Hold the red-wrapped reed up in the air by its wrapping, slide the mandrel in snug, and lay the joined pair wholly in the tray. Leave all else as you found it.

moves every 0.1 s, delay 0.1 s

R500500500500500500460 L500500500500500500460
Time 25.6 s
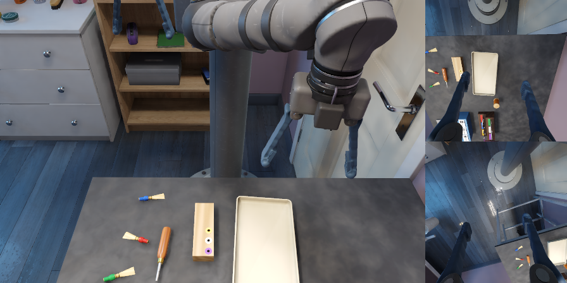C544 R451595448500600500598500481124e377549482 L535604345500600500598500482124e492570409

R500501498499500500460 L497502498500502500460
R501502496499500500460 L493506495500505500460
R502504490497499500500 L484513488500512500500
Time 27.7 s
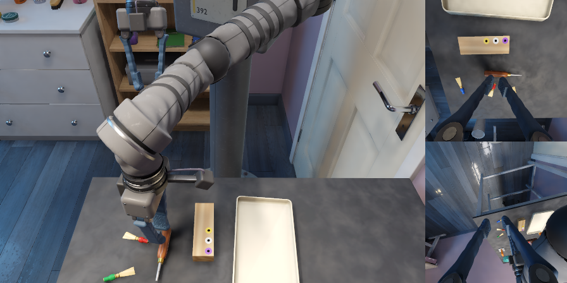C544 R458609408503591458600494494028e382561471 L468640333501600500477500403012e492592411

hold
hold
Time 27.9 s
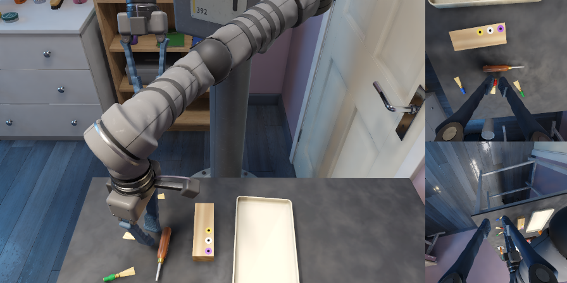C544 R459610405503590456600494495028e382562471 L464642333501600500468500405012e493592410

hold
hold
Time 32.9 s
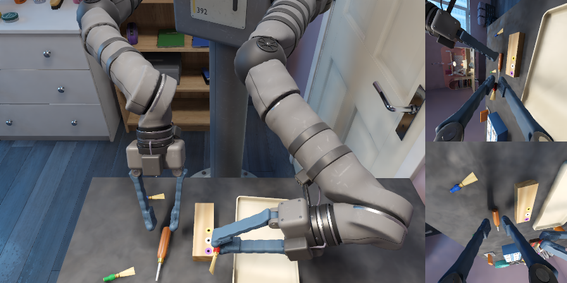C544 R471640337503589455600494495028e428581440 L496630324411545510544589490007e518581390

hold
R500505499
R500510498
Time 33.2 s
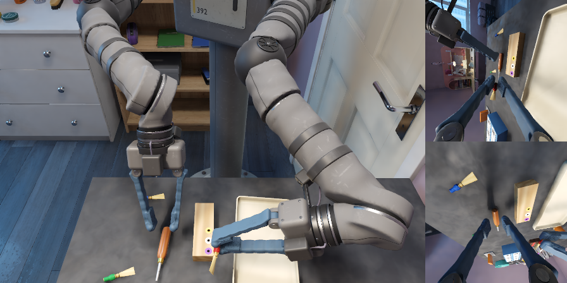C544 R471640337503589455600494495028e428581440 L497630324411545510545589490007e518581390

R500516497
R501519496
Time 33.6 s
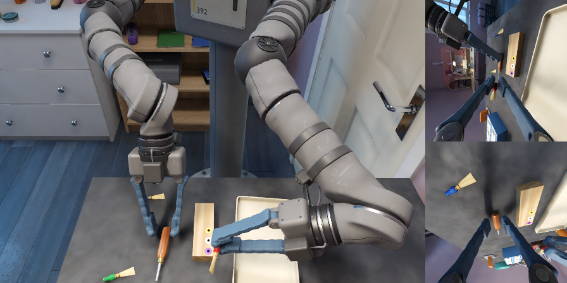C544 R471645336503589455600494495028e429583440 L497630324412546510545589490007e518581390

hold
R500504499
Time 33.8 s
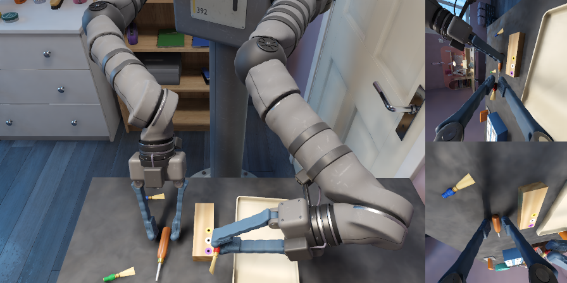C544 R471647336503589455600494495028e430584439 L497630324412546510545589490007e518581390

hold
hold
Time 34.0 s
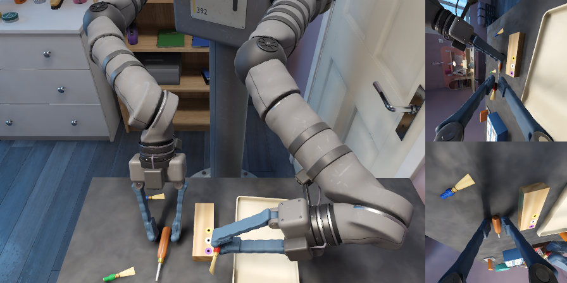C544 R471648336503589455600494495028e431585439 L496630324412546510545589490007e518581390

hold
R500500500500500500472
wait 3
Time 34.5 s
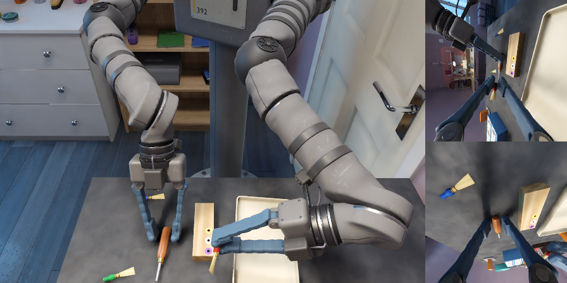C544 R471648336503589455600494495028e431585439 L496630324411546510545589490007e518581390

hold
hold
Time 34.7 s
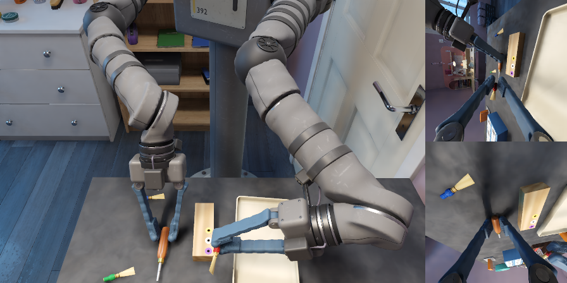C544 R471648336503589455600494495017e431585439 L496630324412546510545589490007e518581390

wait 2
R500496500
R501492500
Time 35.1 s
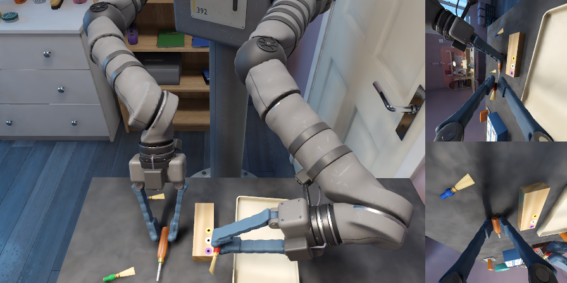C544 R471648336503589455600494495016e431585439 L497630324411546510545589490007e518581390

R504484502499501498500
R510478505498502495500
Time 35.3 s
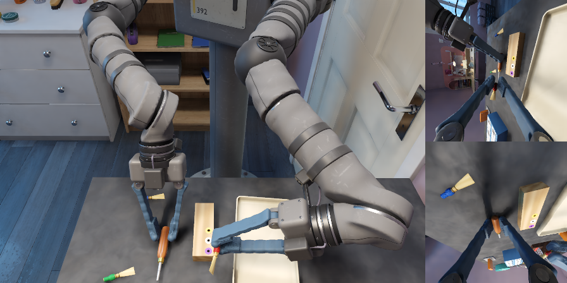C544 R471647336503589455600494495016e431584439 L497630324411546510545589490007e518581390

R521473512497504488500
R534472519496505481500
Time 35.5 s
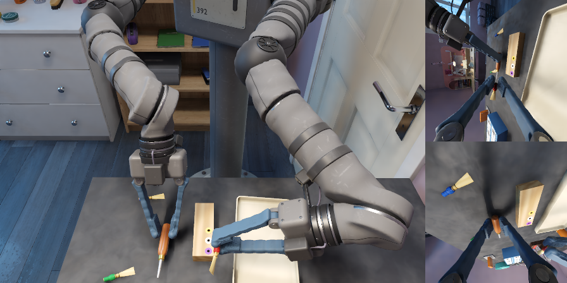C544 R472644336504589454600492494016e429583440 L497630324411545510545589490007e518581390

R549473528495507473500e465520515
R560475534494508466500
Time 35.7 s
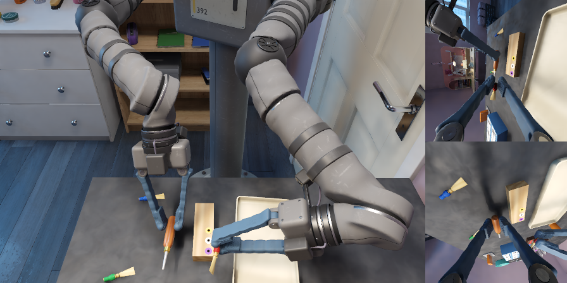C544 R476640339510587452598485492016e425583441 L497630324411545510545589490007e518581390

R564478536495509463500
R561479533495508464500
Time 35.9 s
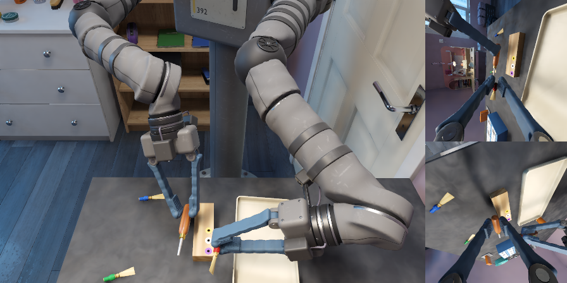C544 R485636344521583449594469489016e420586443 L497630324411545510545589490007e518581390

R550483523497506470500
R538487513498504476500
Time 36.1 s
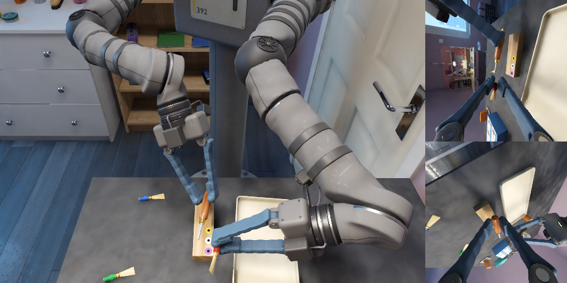C544 R494633349534577446586451485016e416593446 L496630324411545510544589490007e518581390

R521492500499502485500
R510496491499501491500
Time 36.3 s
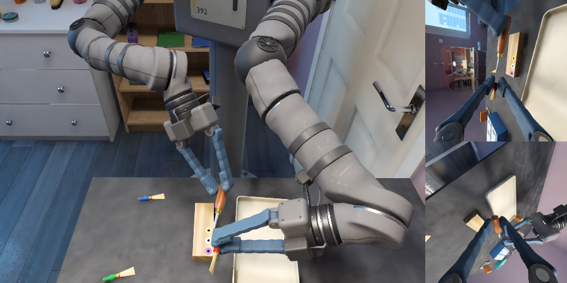C544 R501630352543570444577439483016e415599448 L496630324411545510545589490007e518581390

R501499485
R498500484
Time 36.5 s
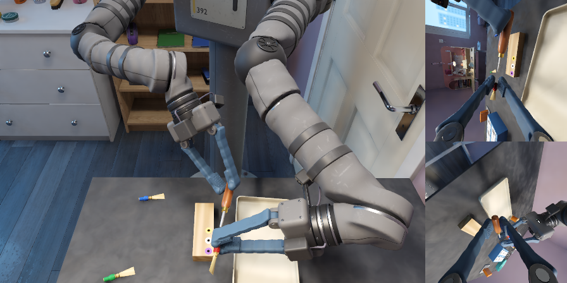C544 R504629352547567443573434483016e416601448 L496630324411545510545589490007e518581390

R497500487
R498500490
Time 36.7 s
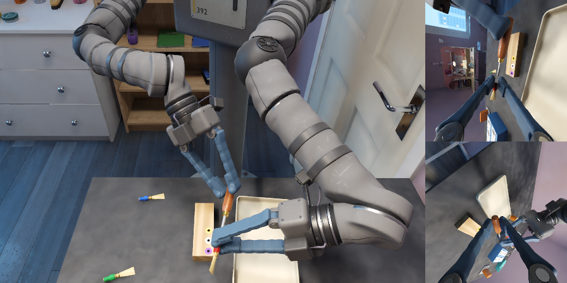C544 R503629349548567443572433483016e417601447 L497630324412546510545589490007e518581390

hold
R499500497
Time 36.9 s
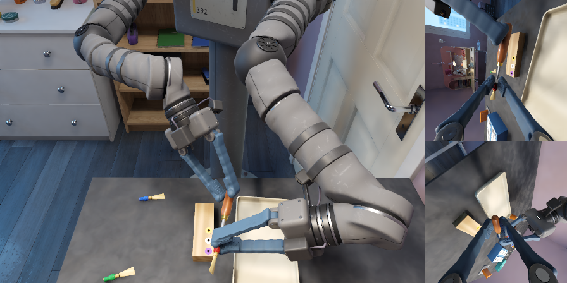C544 R503629347548566443572433483016e418601447 L497630324412546510545589490007e518581390

hold
hold
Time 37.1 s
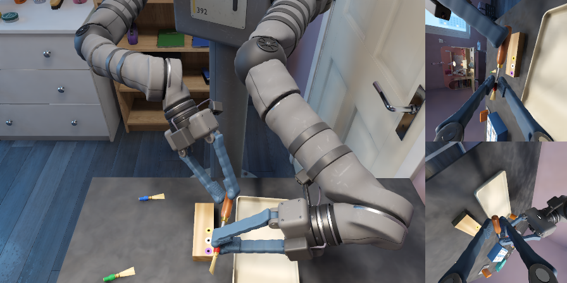C544 R503629347548566443572433483016e419601447 L497630324412546510545589490007e518581390

hold
R499500498
R498500496
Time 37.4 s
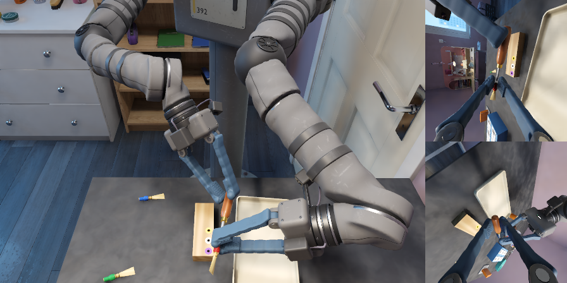C544 R503629346548566443572433483016e418601447 L496630324412546510545589490007e518581390

R498500495
R499500495
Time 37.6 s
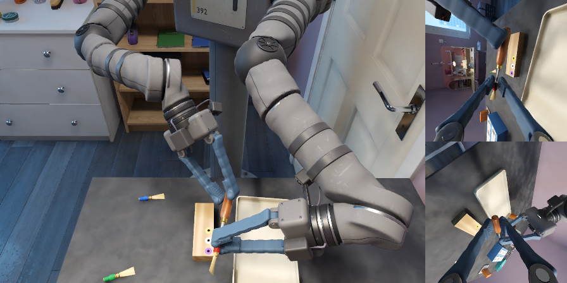C544 R503629346548566443572433483016e419601447 L497630324412546510545589490007e518581390

R499500495
R499500496
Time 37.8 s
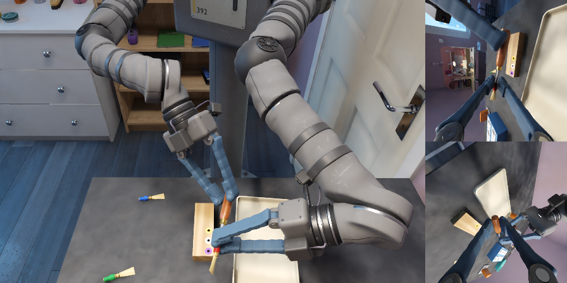C544 R502629345548566443572433483016e419601446 L497630324412546510545589490007e518581390

R499499496
R499500497
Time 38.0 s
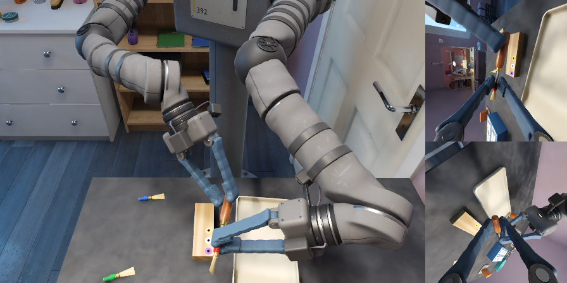C544 R502629344548566443572433483016e420600446 L497630324412546510545589490007e518581390

hold
hold
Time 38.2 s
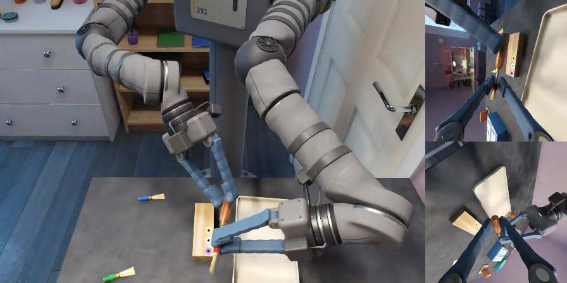C544 R502629344548566443572433483016e420600446 L497630324411546510545589490007e518581390

hold
R499500498
R499500495
R498500493e506501498
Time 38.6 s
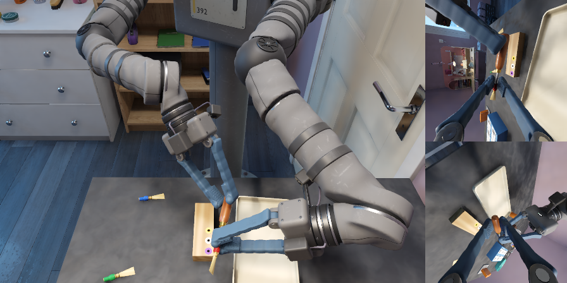C544 R502629344548566443572433483016e420600446 L496630324412546510545589490007e518581390

R498500492
R498500492
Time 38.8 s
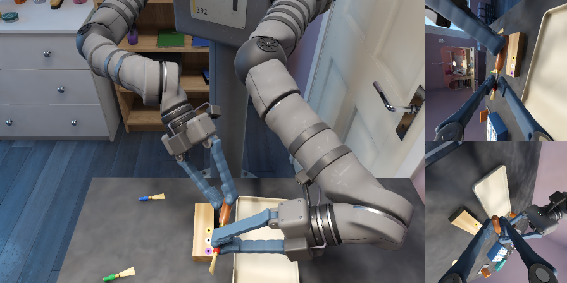C544 R502629343548566443572433483016e420600446 L496630324411545510545589490007e518581390

R498500493
R497500492
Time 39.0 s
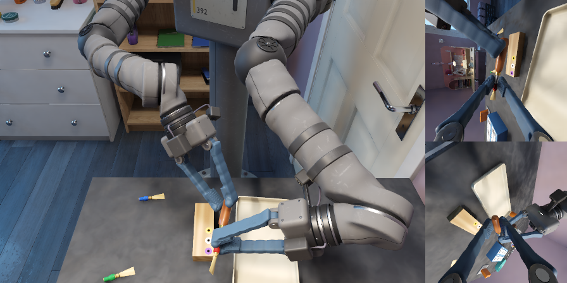C544 R502629342548566443572433483016e422600445 L496630324411545510545589490007e518581390

R497500492
R497499493
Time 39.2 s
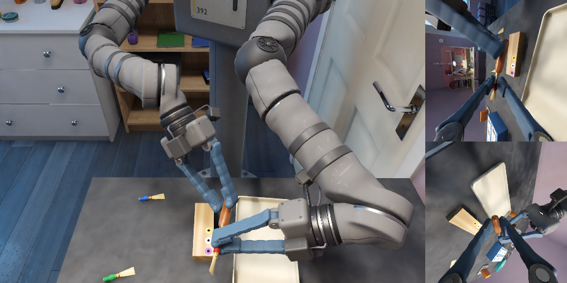C544 R502629341549566443572433483016e422600445 L496630323411545510544589490007e518581390

L501500501
R498499496
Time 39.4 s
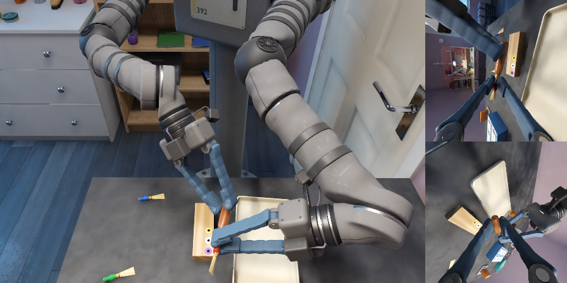C544 R502629340549567443572433483016e423600445 L496630323411545510544589490007e518581390

hold
R498500497
R498500498
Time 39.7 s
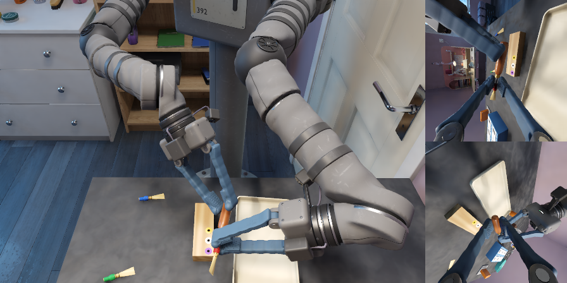C544 R502629340549567444572433483016e423600445 L497630323411545509544589490007e518581390

R498500500
R499500500
R499500500
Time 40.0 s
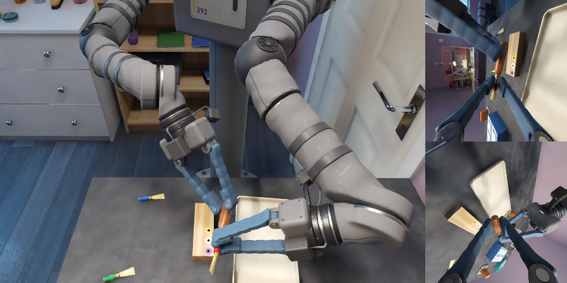C544 R502629340549567443572433483016e423600445 L497630323411545509544589490007e518581390

hold
hold
L500500501500500500517
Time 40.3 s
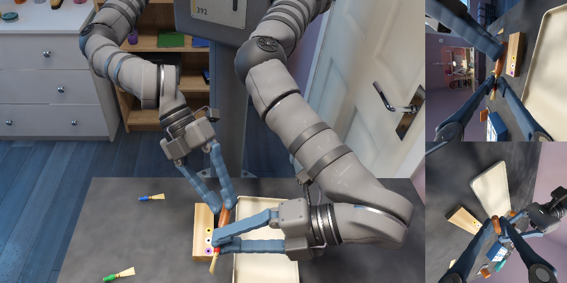C544 R502629340548566443572433483016e422600445 L497630324411545510545589490007e518581390

hold
hold
hold
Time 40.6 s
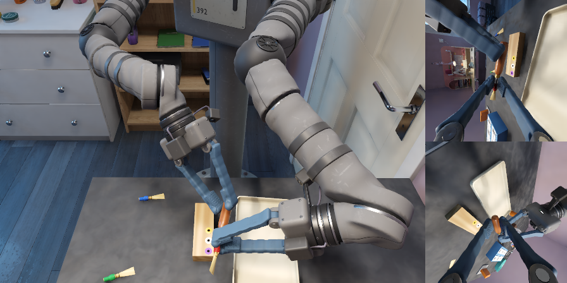C544 R502629341548566443572433483016e422600445 L497630324411545509545589490008e518581390

L500500500
hold
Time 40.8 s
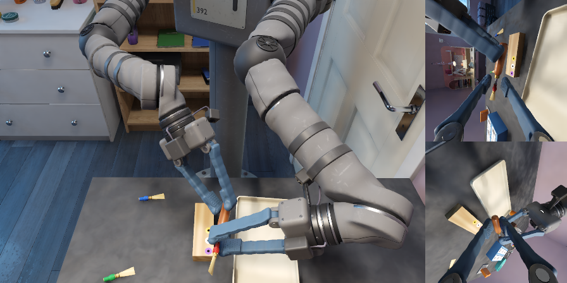C544 R501629340548566443572433483016e422600445 L497630324411545510544589490024e517581390

L501499499
L508496499e507490496
L517491497e515480492
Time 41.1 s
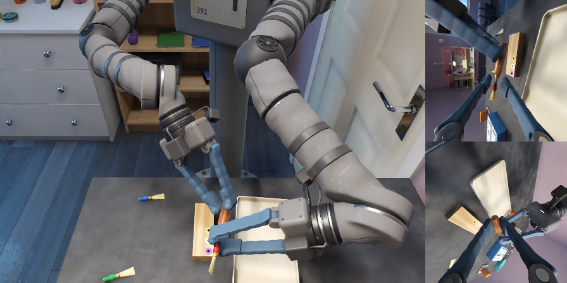C544 R501629340548566443572433483016e422600445 L497630324411545510545589490024e518581390

L530481491e529467486
R500500500500500501500 L540472483e544462482
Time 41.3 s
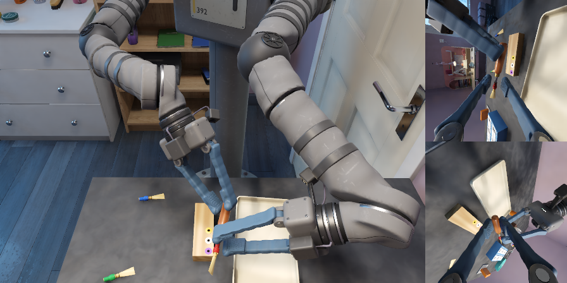C544 R501629340548566443572433483016e422600445 L499629323411545510544589490024e519578389

R502501501500499503500 L545462472e560464479
R505502502500497506500 L546456464500500500500e570476480
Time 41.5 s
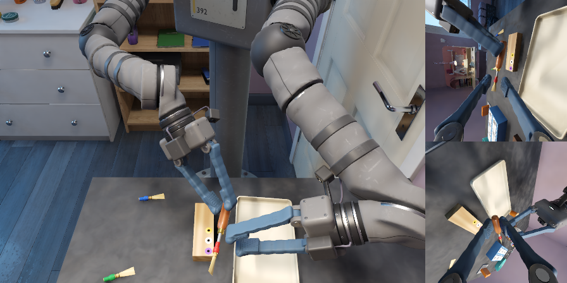C544 R501629340548566443572433483016e422600445 L506624321411545510544589490024e525573387

R512503504500494511500 L541458463
R517505505500491517500 L533465468
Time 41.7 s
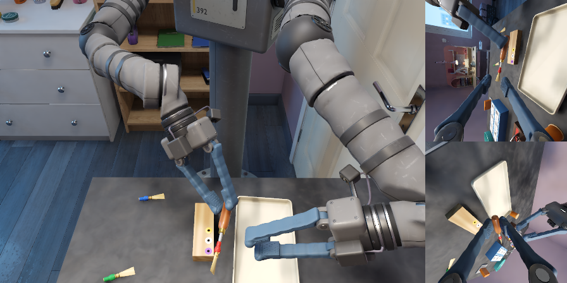C544 R502630341547568443575435484016e423599445 L513617315411545510544589490024e535568383

R523507507501488523500 L521477480
R525509509501486527500
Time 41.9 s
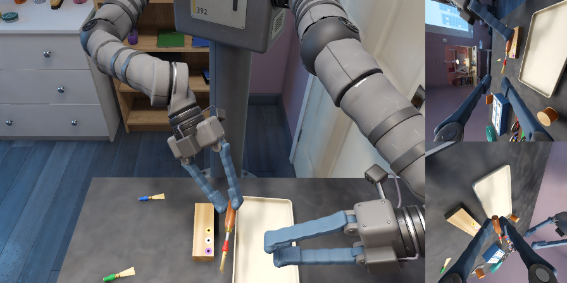C544 R505630341543572445581442488016e425596443 L518612310411545510544589490024e545568381

R528511510502484528500
R527513510502483528500 L501499498
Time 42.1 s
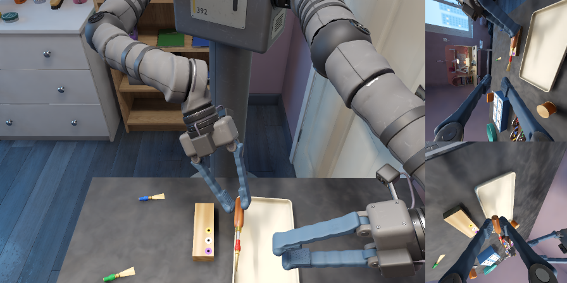C544 R509632343537578449589455495016e430591441 L520610309411545510544589490024e550569381

R525516509503483526500
R522519508503485522500
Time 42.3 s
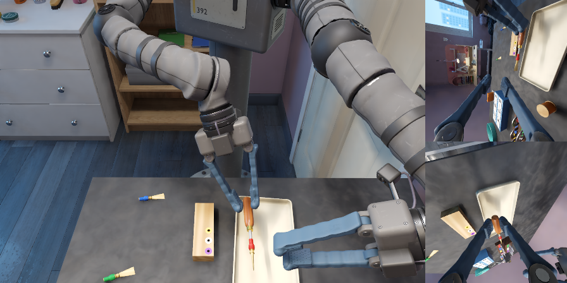C544 R513634344529583452595468503016e437586438 L520610309411545510544589490024e550569381

R517519506503488517500
R512517505502492512500
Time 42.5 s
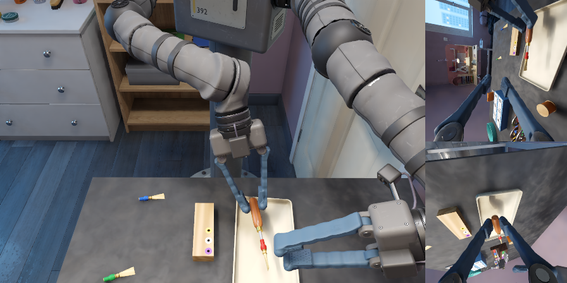C544 R517637346523587456597480511016e444582437 L520610309411545510544589490024e551569380

hold
hold
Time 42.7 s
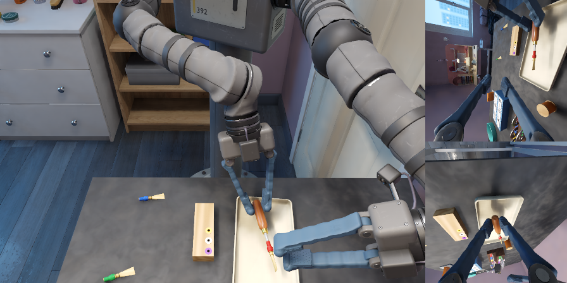C544 R519640347519589458598486515016e450581437 L520610309411545510544589490024e551569380

R501502500500499501500
hold
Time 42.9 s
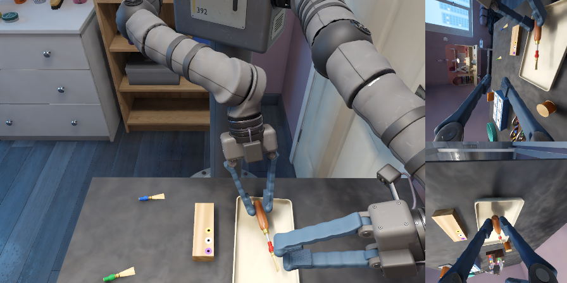C544 R519640347518589458598488516016e451581436 L520610309411545509544589490024e551569380

hold
hold
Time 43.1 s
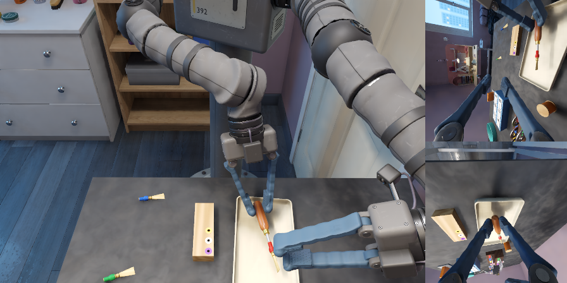C544 R519641347518589458598488516016e452581436 L520610309411545509544589490024e551569380

R500504500
R500509500
R500514500
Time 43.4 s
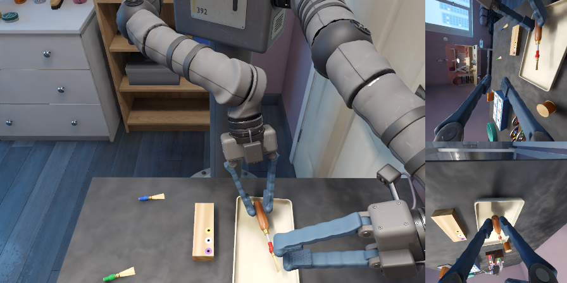C544 R519641347518589458598488516016e452581437 L520610309411545509544589490024e551569380

R500516500
R500514500
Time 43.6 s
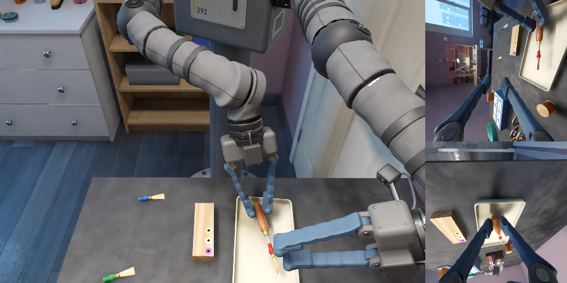C544 R519643347518589458598488516016e452582437 L520610309411545509544589490024e551569380

R500511500
hold
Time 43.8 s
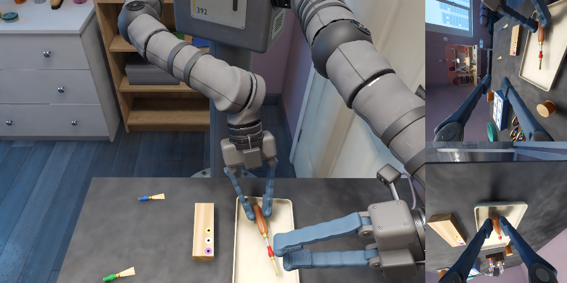C544 R519645347518589458598488516016e452583437 L520610309411545509544589490024e551569380

hold
hold
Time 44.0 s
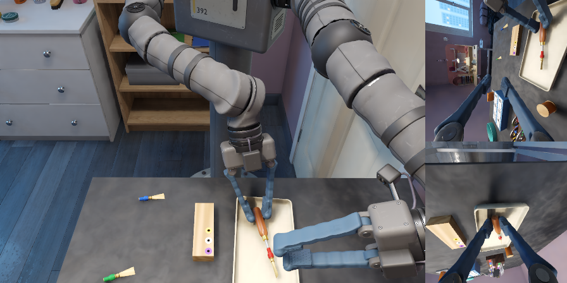C544 R519646347518589458598488516016e452584437 L520610309411545509544589490024e551569380

hold
R500500500500500500511
hold
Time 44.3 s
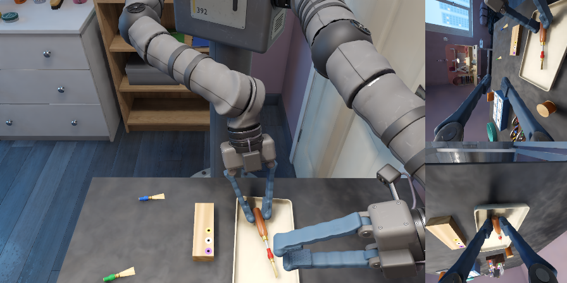C544 R519647347518589458598488516016e452584437 L520610309411545510544589490024e551569380

hold
hold
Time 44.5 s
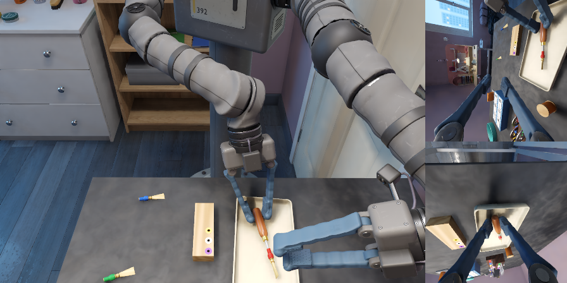C544 R519647347518589458598488516026e452584437 L520610309411545510544589490024e551569380

R500499500
R500497501e499502500
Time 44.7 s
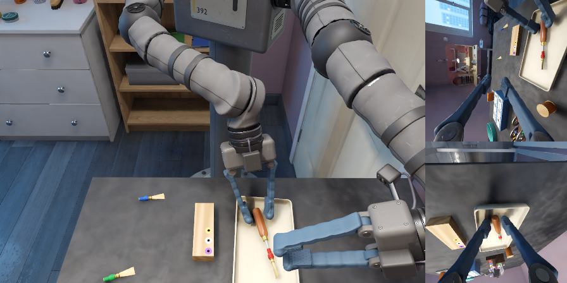C544 R519647347518589458598488516027e452584437 L520610309411545510544589490024e551569380

R499493502
R498484504
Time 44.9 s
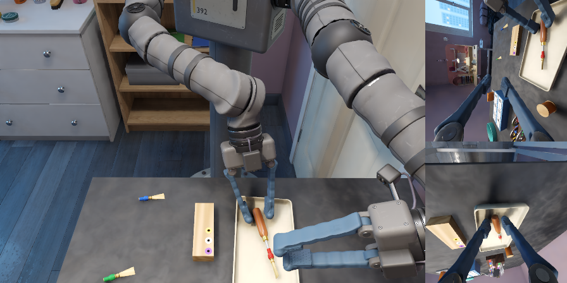C544 R519646347518589458598488516027e452584437 L520610309411545510544589490024e551569380

R497474506
R497462508
